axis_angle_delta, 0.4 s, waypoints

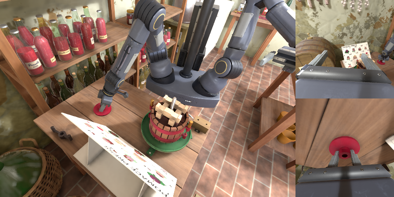R 402 -396 784, 17 -37 -91, 90 43 -1, 36. L 332 278 1200, 82 -57 -7, -57 -81 -14, 110. Base. Camera 850 -16 1439, -67 -18 -72, -33 94 7

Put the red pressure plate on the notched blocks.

right position: 4.0 8.6 12.5; rotation: 0.01 0.00 1.00 17.5; gripper: 2.6
left position: 0.0 0.0 0.0; rotation: 0.06 -1.00 0.00 0.1
